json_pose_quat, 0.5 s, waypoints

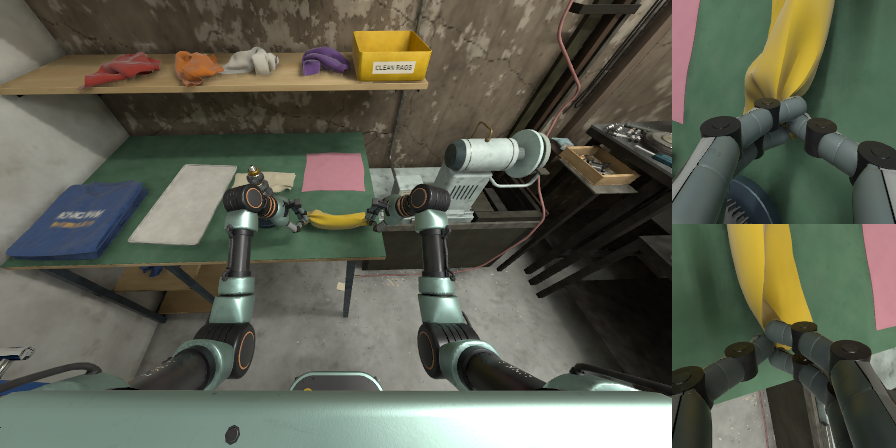R 607 -115 852, 44 45 -77, 89 -11 44, 0, tips 0 -16 143, 12 -5 144, -12 -4 144. L 602 110 849, 42 -47 -78, -90 -11 -42, 0, tips 0 10 142, 12 7 143, -12 -3 143. Base. Head 0 52. Camera 129 0 1416, 62 0 -79, 0 -100 0
{"right": {"position": [0.607, -0.115, 0.852], "rotation": [0.004, -0.664, -0.668, -0.336], "gripper": 0.000, "thumb": [0.000, -0.016, 0.143], "index": [0.012, -0.005, 0.144], "middle": [-0.012, -0.004, 0.144]}, "left": {"position": [0.602, 0.110, 0.849], "rotation": [0.019, 0.668, -0.665, 0.333], "gripper": 0.000, "thumb": [0.000, 0.010, 0.142], "index": [0.012, 0.007, 0.143], "middle": [-0.012, -0.003, 0.143]}, "base": [0.000, 0.000, 0.000], "head": [0.001, 0.900]}

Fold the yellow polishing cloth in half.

{"right": {"position": [0.574, -0.115, 0.825], "rotation": [0.008, -0.661, -0.668, -0.343], "thumb": [0.000, 0.000, 0.136], "index": [0.012, -0.015, 0.138], "middle": [-0.012, -0.016, 0.138]}, "left": {"position": [0.569, 0.110, 0.823], "rotation": [0.019, 0.668, -0.665, 0.332], "thumb": [0.000, 0.000, 0.138], "index": [0.012, 0.015, 0.139], "middle": [-0.012, 0.005, 0.140]}}
